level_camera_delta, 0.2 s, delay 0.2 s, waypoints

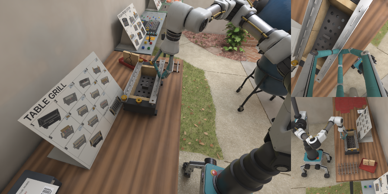R 93 446 607, -13 99 3, 97 13 -21, 0, tips 0 -5 198, 4 6 196, -4 6 196. Base. Camera 1462, 2 70 71, 100 -3 0

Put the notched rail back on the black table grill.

R499505500499499500505t500517493i489490494m511490494 B500500500
